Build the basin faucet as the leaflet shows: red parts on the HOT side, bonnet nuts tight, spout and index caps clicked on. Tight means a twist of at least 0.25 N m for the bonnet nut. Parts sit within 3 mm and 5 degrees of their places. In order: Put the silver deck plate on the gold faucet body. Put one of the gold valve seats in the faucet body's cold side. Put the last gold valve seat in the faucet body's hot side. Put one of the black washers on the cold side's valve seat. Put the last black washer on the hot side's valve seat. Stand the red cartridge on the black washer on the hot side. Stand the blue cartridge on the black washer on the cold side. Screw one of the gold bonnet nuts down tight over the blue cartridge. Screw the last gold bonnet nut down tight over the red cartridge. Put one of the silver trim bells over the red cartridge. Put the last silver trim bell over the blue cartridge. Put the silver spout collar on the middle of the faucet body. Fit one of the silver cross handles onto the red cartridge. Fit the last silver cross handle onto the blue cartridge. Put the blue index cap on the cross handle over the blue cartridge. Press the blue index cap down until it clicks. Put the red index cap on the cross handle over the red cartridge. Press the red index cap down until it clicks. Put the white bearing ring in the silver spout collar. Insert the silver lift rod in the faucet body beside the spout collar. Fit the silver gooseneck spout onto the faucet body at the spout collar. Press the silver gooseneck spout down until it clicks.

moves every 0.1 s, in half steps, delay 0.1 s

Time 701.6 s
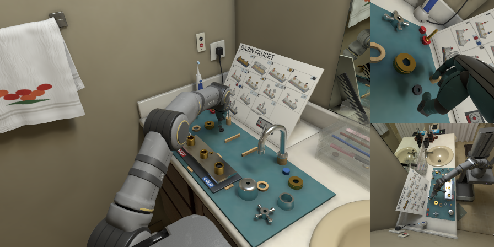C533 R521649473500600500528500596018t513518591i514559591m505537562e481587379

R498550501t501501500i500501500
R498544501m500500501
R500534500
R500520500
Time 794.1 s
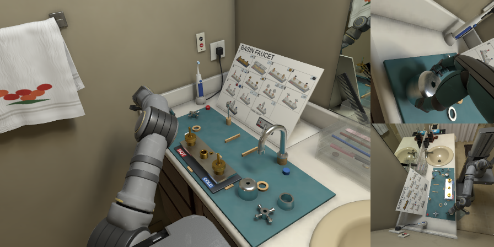C533 R465650481500600500552500585049t513510605i520571605m505571605e474588383

R523432470500498500500
R542410446t501514498e532438437
R555400425500496500500e538426414
R566398411500496500500e537422399
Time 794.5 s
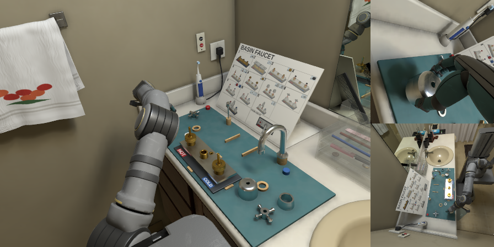C533 R467643477500600500552500586048t513510605i520571606m505570605e476583378

R571402403e528424390
R572404401500496500500e519430386
R576416396497496499500
R579430392497496499500
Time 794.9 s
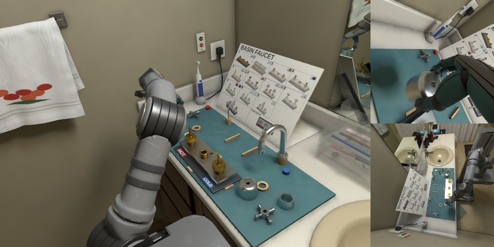C533 R478627464500600501550500587048t513510604i520571606m505570605e482571362

R569472404
R550526433498498501500
R528568463
R512584484e511504499
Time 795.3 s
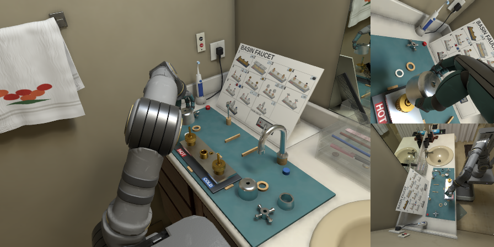C533 R489621449500600500548500588048t513510604i520571606m505570605e481564347

R503570494e511508508
R499544498
Rt500514498
hold
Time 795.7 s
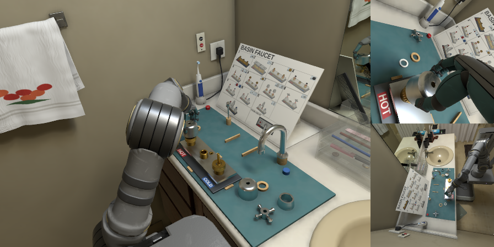C533 R490632447499600500548500588048t513510604i520571606m505570605e482564347

hold
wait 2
R500500500
R499502498
R499504498
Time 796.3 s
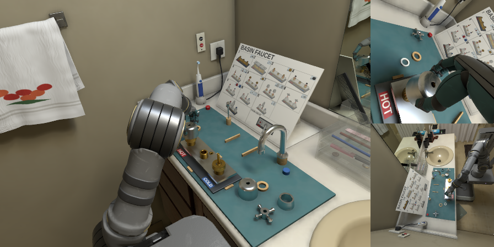C533 R490633447499600500548501588048t512510604i520571606m505570605e482564347

R497506499
R498508501
R498510501
R500514500
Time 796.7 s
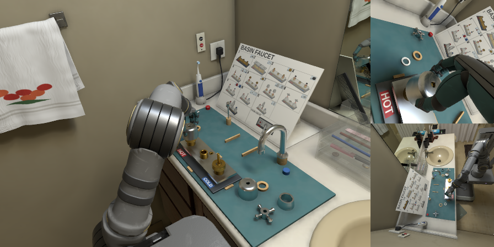C533 R490634446499600500548501588048t512510604i520571606m505570605e482564347

R500516500
R500516500
R498516501
R498516501
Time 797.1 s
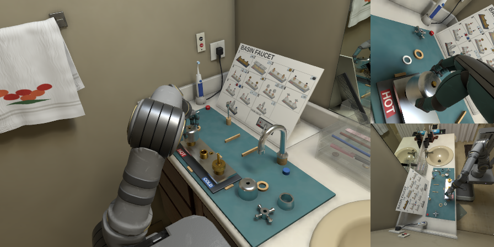C533 R490636446499600500548501588048t512510604i520571606m505570605e482565347

R498516501
R500516500
R500516500
R500514500
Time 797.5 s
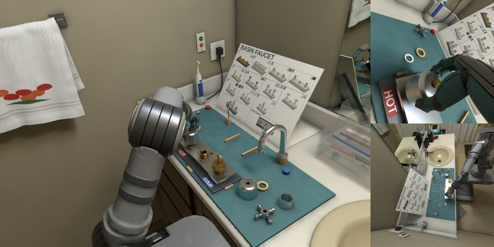C533 R490639446499600500548501588048t512510604i520571606m505570605e482565348

R498514501
R500516500
R500516500
R500516500
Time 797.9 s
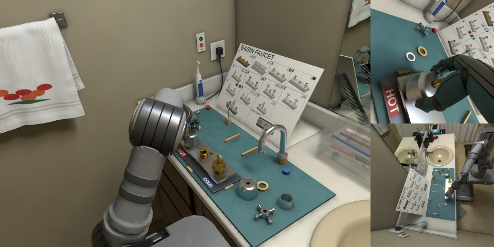C533 R490641446499600500548501588048t512510604i520571606m505570605e482565349

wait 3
Rt500513499i500494500m500493499
R501498502t500506500i500497500m500497500
Rt500499500i499500500m500501500
Rt500499500i500501500
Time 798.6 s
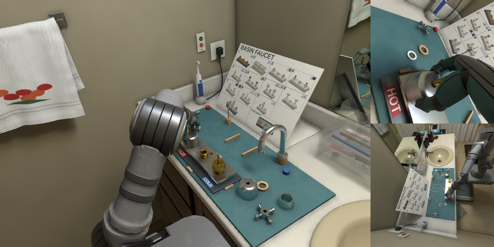C533 R490643446499600500548500588049t512509604i521571606m505571606e482566350

Rt500499500i500502500m500502500
Rt500498500i500503500m500502500
R498500501t500497500i500504500m500504500
Ri500502500m500502500
R498494501500502500500t500496500i500502500m500502500
R500468500500510500500t500493500i500504500m500505500
R502434499500522500500t500494500e479486486
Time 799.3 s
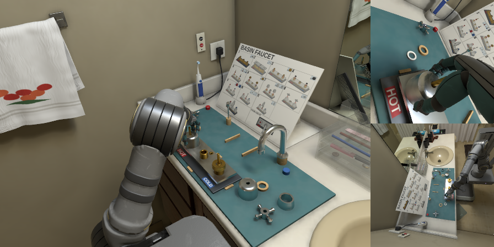C533 R490642446499600500548501587059t512504605i520576606m505575605e482566350

R503398494500538500500e466478482
R508374489500552500500e457476482
R513362477500562500500e450476483
R522364465500568500500e451480485
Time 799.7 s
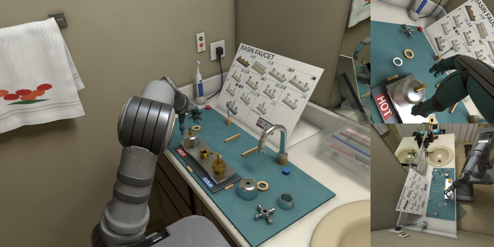C533 R491627445499600500565500576068t512499604i520579606m505580605e478563347

R538382444500570500500e449480477
R554408422499570498500e446480467
R570448402499568498500
R577488389499564498500
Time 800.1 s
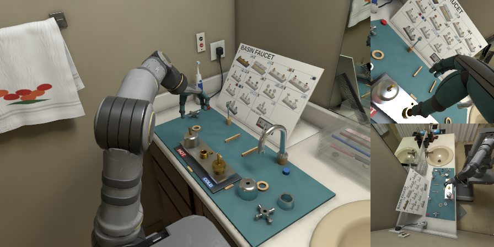C533 R499609435500600501590500544068t512499604i520579606m505580605e468559342

R581528384497558499500
R581554384497554499500
R580572387498546501500
R580580390500540500500
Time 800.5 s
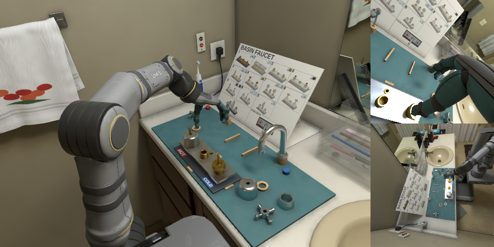C533 R509613419500600500598500519068t512499604i520579606m505580605e460557338

R580584390500532500500
R578588391500524500500
R573592395499518498500
R568594403499512498500
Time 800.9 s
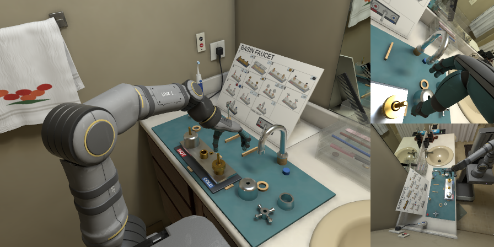C533 R522626403500600501600500502068t512499604i520579606m505580605e455557336

R553590424
R537580446
R519556472
hold
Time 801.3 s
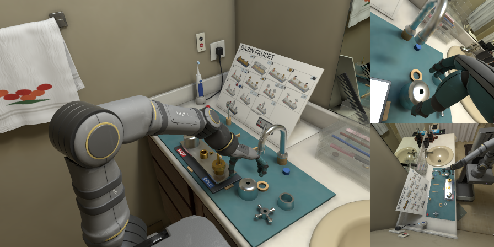C533 R530640391500600500600500498068t512499604i520579606m505580605e457557336

R503512496
hold
hold
hold
R499506503
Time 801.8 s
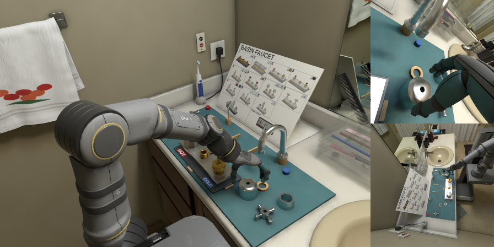C533 R531642390500600500600500498068t512499604i520579606m505580605e460557336

R501512502
R501528502
R501538502
R498540501
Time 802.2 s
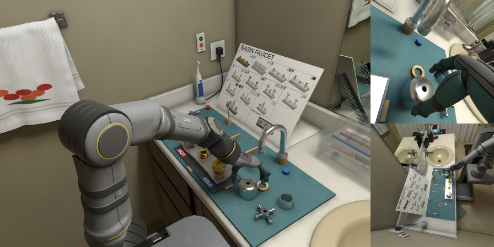C533 R531645390500600500600500498068t512499604i520579606m505580605e461557336

R498534501
R498522501
hold
hold
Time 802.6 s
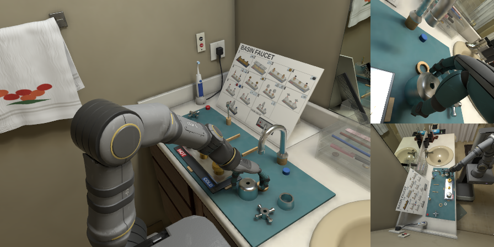C533 R531650390500600500600500498068t512499604i520579606m505580605e466557337

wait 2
Rt500503500i500499500m500498500
Rt500505500i500497500m500495500
Rt500505500
Rt500505500i500497500m500495500
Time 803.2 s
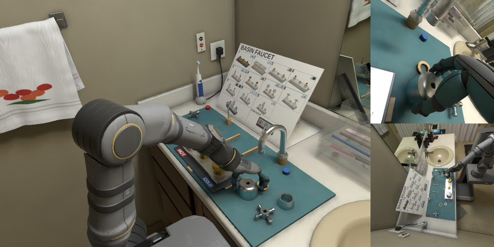C533 R531650390500600500600500498063t513502605i520577606m505577605e466557337

Rt500505500i500497500m500495500
Rt500505500i500497500m500495500
Rt500504500i500497500m500495500
Rt500499500i500497500m500495500
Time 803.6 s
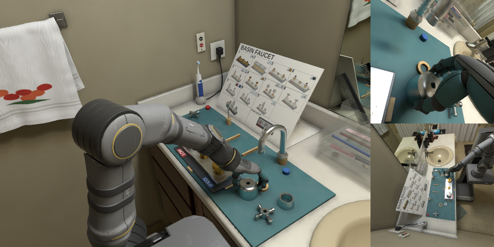C533 R531650390500600500600500498053t513507604i520574606m505571606e466557337

Ri500497500m500500499
Ri500497500
Ri500496500m500501500
hold
Rt500501500i500500499
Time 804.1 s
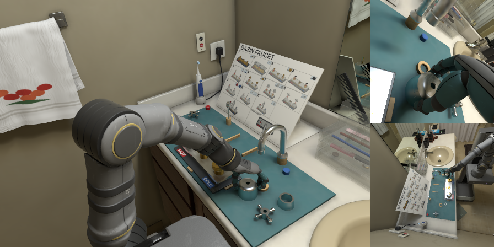C533 R531650390500600500600500498053t513505604i520570606m505571605e466557337

Rt500507500i499499500m500497500
Rt501512500i499496500m500495499
Rt501515499i499494500m500493499
R500496500t501513499i500493499
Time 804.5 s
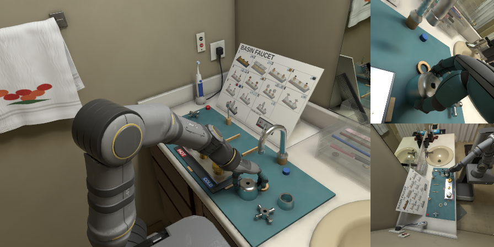C533 R531650390500600500600500498049t513508605i520570606m505570605e466557337

R499470503500492500500t500514499i500491499m500492499
R496438505498480501500
R486404512499462503500e400494492
R474382523500446500500
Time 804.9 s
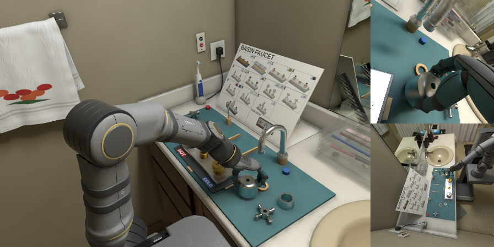C533 R531645390500600500600500503049t512508605i520569605m506569605e463557336

R460376539502432499500
R449380552502424499500
R435394564502420499500
R427418571500418500500
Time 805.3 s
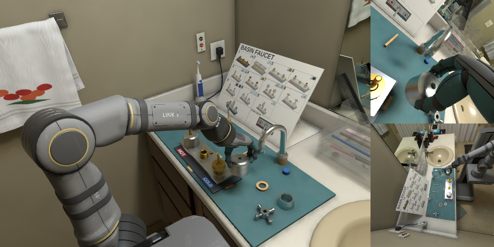C533 R525627395500600500593500536049t512508605i521569605m506569605e447557334

R427474568500420500500
R436530559501426502500
R456570541501440502500
R474580523500456500500
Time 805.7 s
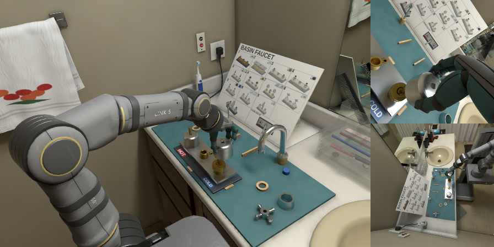C533 R514623405500600500571500571049t512508605i521569605m506569605e445557329

R488560511500474500500
hold
hold
R498504501500498500500
